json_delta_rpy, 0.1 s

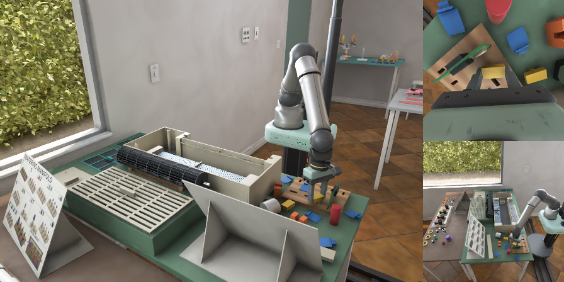R 512 315 34, 2 4 -100, 86 -50 0, 48. Base. Camera 1523 569 688, -74 -54 -40, -58 82 -2

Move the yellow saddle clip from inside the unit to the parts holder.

{"arm": {"grip": 0.56}}
